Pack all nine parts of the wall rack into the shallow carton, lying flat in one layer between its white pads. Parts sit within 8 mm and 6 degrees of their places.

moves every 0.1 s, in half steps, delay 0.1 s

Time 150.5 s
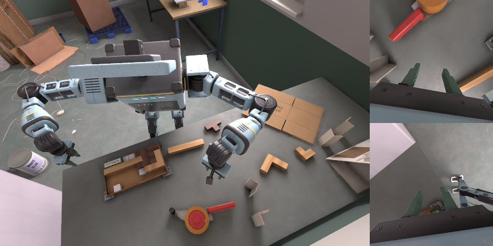C556 R342710339500600499498501600044e300647403 L524701315499600500420500560055e575652370

L617496514500470500500
L617498516500468498500
L616500520500468498500
L616500522500468500500
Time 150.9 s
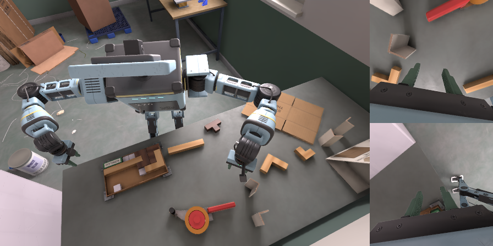C556 R342710339500600499498501600044e300647403 L550700318500600500408500539055e584652385

L617500526500468500500
L615502528500470500500
L614504532500470500500
L614506533500468498500
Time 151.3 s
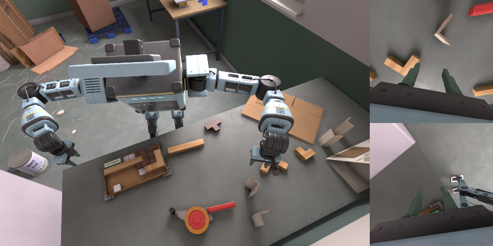C556 R342709339500600499498501600044e300647403 L575700324499600500401499516055e589651398

L614508535500468498500
L611510539500470500500
L610512543500470500500
L608514545500470498500
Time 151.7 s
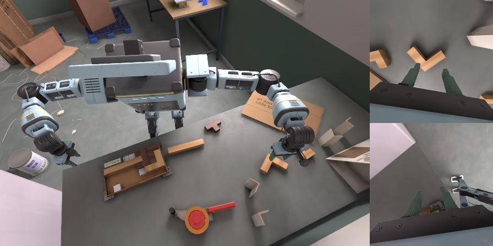C556 R342710339500600499498501600044e300647403 L601702332499600500400499492055e591651408

L608518547500470498500
L607522549500470500500
L603526548500470500500
L597532549500472498500
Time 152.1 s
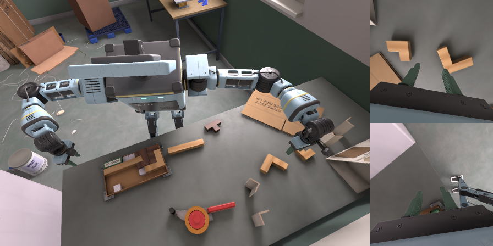C556 R342709339500600499498501600044e300647403 L625706342499600500405499469055e591651412

L586540545500476498500
L571546538500480498500
L546548526500488498500
L526544513500494498500
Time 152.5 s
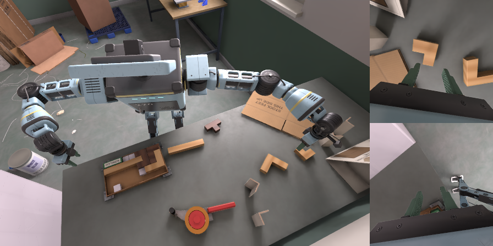C556 R342709339500600499498501600044e300647403 L642716351499600500412499452055e591652409

L511526504
hold
hold
hold
hold
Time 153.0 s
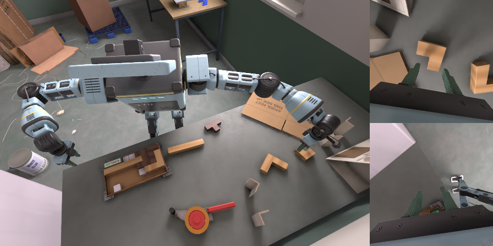C556 R342709339500600499498501600044e300647403 L644720352500600500413500451055e591654406

hold
L492508499500500502500
L484518497500500502491
L488528498
L496534499
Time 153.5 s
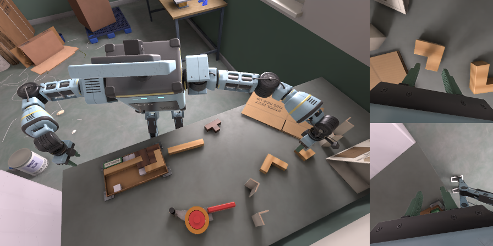C556 R342710339500600499498501600044e300647403 L643722352499600500413499451048e591654407

L500528500
L500514500
hold
L500500500
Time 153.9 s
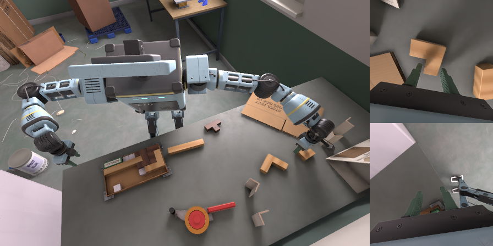C556 R342709339500600499498501600044e300647403 L642728352499600500413499451046e590656406

L502500500500500500460
L500500500500500500460
L500500500500500500461
L500500500
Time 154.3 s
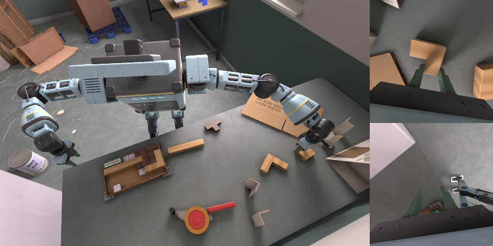C556 R342709339500600499498501600044e300647403 L642728352499600500413499451034e590656406

hold
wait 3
L500478500
L496454497500502500500
L479428490500508502500
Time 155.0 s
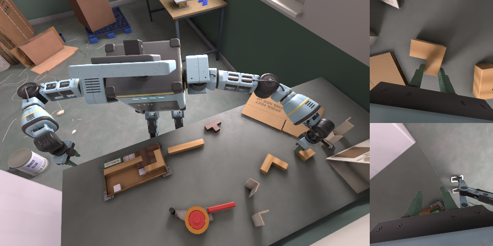C556 R342710339500600499498501600044e300647403 L642726352499600500413499451034e591655407

L461412481500516502500
L438414471500526500500
L417426462500536500500
L404440455500542500500
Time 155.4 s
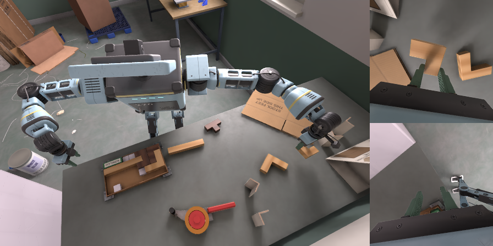C556 R342709339500600499498501600044e300647403 L634709348499600500407499462034e591651412

L398452454500546502500
L392462453500548502500
L388470453500548502500
L386476456500548500500
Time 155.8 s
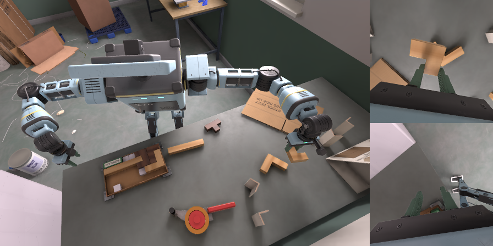C556 R342709339500600499498501600044e300647403 L612697338499600500400499496034e591650413

L385480458500550500500
L385484460500550502500
L383486462500550502500e495502457
L382490466500550500500
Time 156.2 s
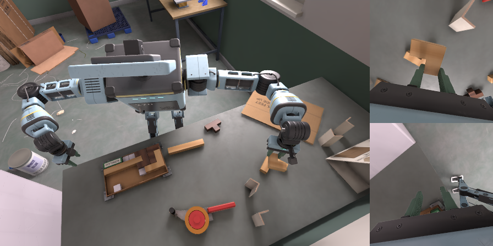C556 R342710339500600499498501600044e300647403 L586692330499600500406499533034e591651406

L380492467500550500500
L379498469500550502500
L381498472500552502500
L380500476500552500500
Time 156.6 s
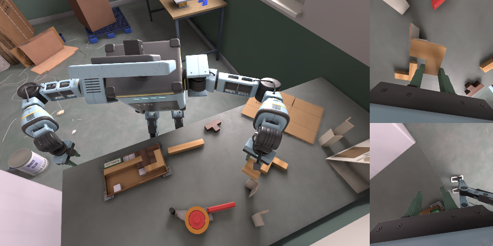C556 R342709339500600499498501600044e300647403 L560691323499600500425499566034e588652393

L380502480500550500500e468504428
L377504481500550500500e462502427
L377504483500552502500e454506423
L379508486500552502500e452508427
